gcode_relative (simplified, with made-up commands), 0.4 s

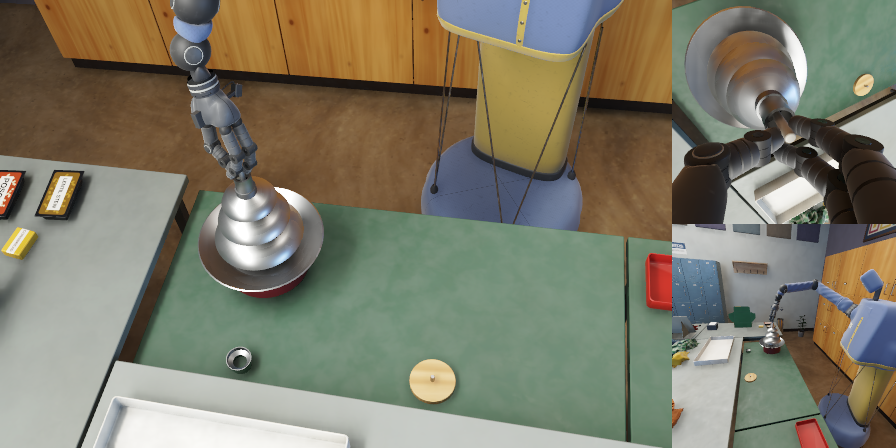R 886 -293 375, 21 31 -93, 7 94 32, 0, tips 0 -11 176, 15 14 179, -15 0 174. Base. Camera 1595 496 1560, -46 -36 -81, -50 86 -10

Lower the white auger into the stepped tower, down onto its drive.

G91 G1 X0.0 Y0.0 Z0.0 A0.0 B0.0 C0.0 S8.4
M100 (thumb) 0.0 -10.7 1.3
M100 (index) 0.0 11.0 1.6
M100 (middle) 0.0 11.4 2.0
